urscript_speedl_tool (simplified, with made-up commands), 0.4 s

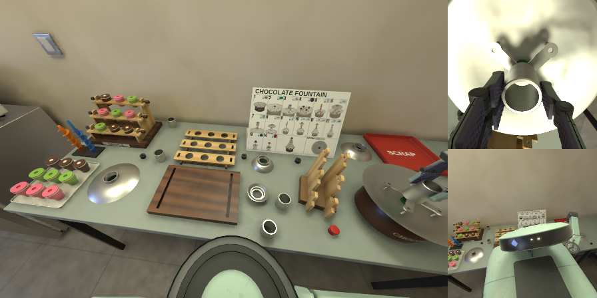R 577 373 217, -1 100 0, -8 0 -100, 43. Base. Camera 550, 0 71 70, 100 0 0

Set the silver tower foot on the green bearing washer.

speedl(in_tool([0.011, 0.001, 0.040, 0.00, 0.01, 0.00]), a=5)
rq_move(180)
set_base([0.000, 0.000, 0.000])
